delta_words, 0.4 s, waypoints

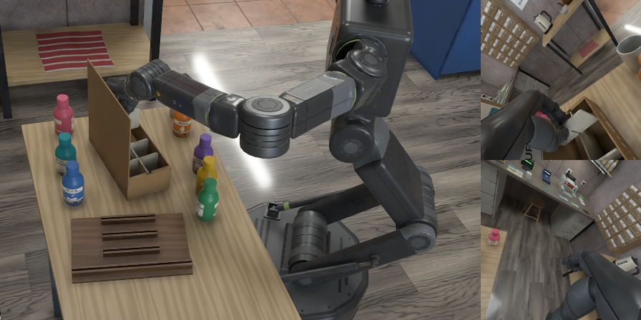R -68 735 1470, 0 100 0, -99 0 14, 96, tips 15 -12 123, 21 106 124, 4 106 125, -13 107 122, -28 104 102. L -147 1003 1191, -19 98 -2, 50 9 -86, 0, tips 14 -39 124, 23 -52 125, 7 -52 125, -10 -43 56, -22 -42 50. Base. Camera 1117, 10 68 73, 99 -14 0

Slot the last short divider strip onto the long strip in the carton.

R right 0 L right 1 down 27t500486495i498506497m499508496r500500500l500500500 B500500500
